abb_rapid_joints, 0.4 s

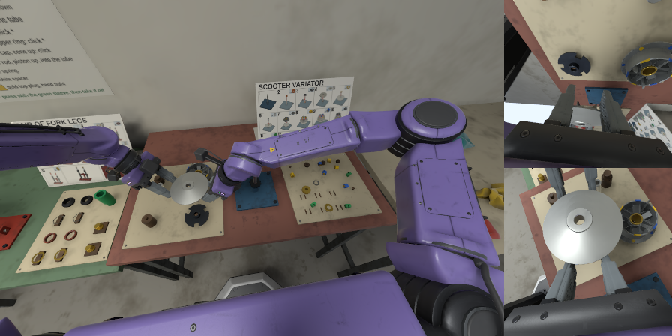R joints 109 28 72 119 77 47 7, 409 78 133, 16 55 -82, 96 -27 0, 40. L joints 149 29 6 109 21 -63 -98, 443 199 131, -16 -55 -82, 96 -27 0, 41. Torso joints 703. Base. Head -9 53. Camera 124 -11 605, 60 -9 -80, -15 -99 0
T_ROB_R: MoveAbsJ [108.7,28.1,71.6,118.8,77.0,47.0,6.5], vmax, fine, tool0;
T_ROB_R: g_MoveTo 40.2;
T_ROB_L: MoveAbsJ [149.1,29.1,6.4,109.3,21.3,-62.7,-98.4], vmax, fine, tool0;
T_ROB_L: g_MoveTo 40.6;
Set_torso [702.9];
Set_base [0.0,0.0,0.0];
Set_head [-8.6,52.6];

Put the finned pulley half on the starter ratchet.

T_ROB_R: MoveAbsJ [111.5,42.1,71.2,123.4,85.1,50.5,-8.6], vmax, fine, tool0;
T_ROB_R: g_MoveTo 40.0;
T_ROB_L: MoveAbsJ [147.3,21.6,14.5,107.1,26.7,-60.9,-93.4], vmax, fine, tool0;
T_ROB_L: g_MoveTo 40.4;
